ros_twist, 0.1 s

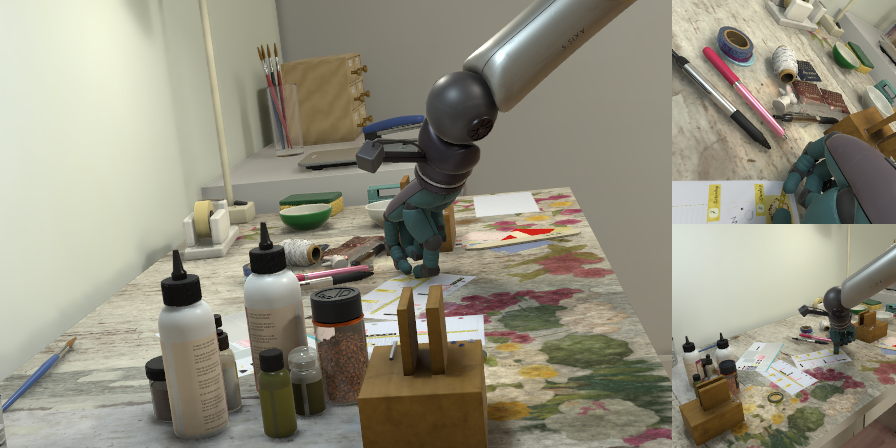R 384 610 -2, 0 0 -100, 91 41 0, 6, tips 17 32 106, 18 63 108, 7 44 75, -10 40 66, -21 39 59. Camera -756 688 300, 98 1 -19, -1 -99 -12

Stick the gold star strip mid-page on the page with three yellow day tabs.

twist: {linear: {x: 0.000, y: 0.000, z: 0.000}, angular: {x: 0.00, y: 0.00, z: 0.00}}
gripper: {position: 0.006}
thumb: {thumb_x: -0.001, thumb_y: -0.001, thumb_z: 0.010}
index: {index_x: 0.000, index_y: 0.000, index_z: 0.000}
middle: {middle_x: 0.000, middle_y: 0.000, middle_z: 0.000}
ring: {ring_x: 0.000, ring_y: 0.000, ring_z: 0.000}
little: {little_x: 0.000, little_y: 0.000, little_z: 0.000}
